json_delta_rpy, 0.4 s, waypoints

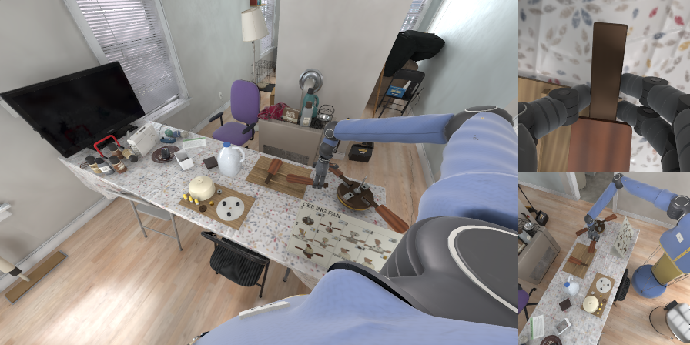R 637 -636 882, -3 0 -100, -80 59 2, 22, tips 0 -22 176, 15 22 177, -15 22 178. Base. Head -23 46. Camera 130 -42 1698, 64 -27 -72, -39 -92 0

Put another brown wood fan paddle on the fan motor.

{"arm": {"position": {"x": -91.6, "y": -76.3, "z": 10.6}, "rotation": {"roll": 0.3, "pitch": -0.4, "yaw": 28.5}, "grip": 0.05, "thumb": {"thumb_x": 0.0, "thumb_y": 21.7, "thumb_z": -9.3}, "index": {"index_x": 0.0, "index_y": -16.9, "index_z": -5.7}, "middle": {"middle_x": 0.0, "middle_y": -18.2, "middle_z": -6.9}}, "head": {"pan": 0.1, "tilt": 0.0}}
